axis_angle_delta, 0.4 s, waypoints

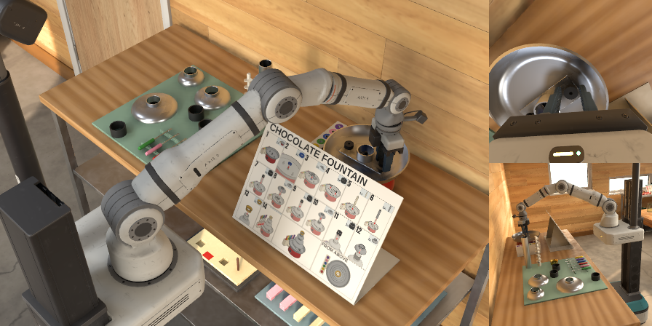R 739 -196 112, 0 0 -100, -51 -86 0, 35. Base. Camera -453 -906 1384, 50 53 -68, 71 -71 -3

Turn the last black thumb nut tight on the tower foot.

position: -0.1 0.0 0.1; rotation: -0.02 0.03 -1.00 0.5; gripper: 2.4
